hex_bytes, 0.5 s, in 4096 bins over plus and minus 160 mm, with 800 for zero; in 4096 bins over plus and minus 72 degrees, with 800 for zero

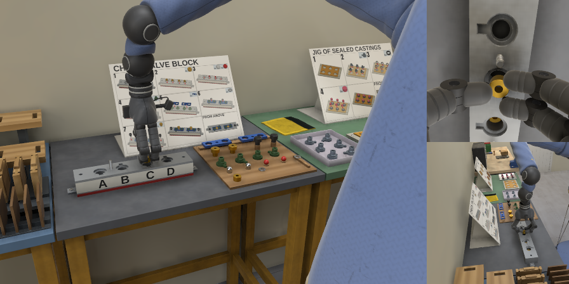R -185 455 955, 0 100 0, 39 0 -92, 8, tips 0 -17 159, 15 15 160, -15 13 160. Camera 520, 0 39 92, 100 0 0

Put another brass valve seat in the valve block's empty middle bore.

80E7F88668527E6801FFF800800800800800800800800800
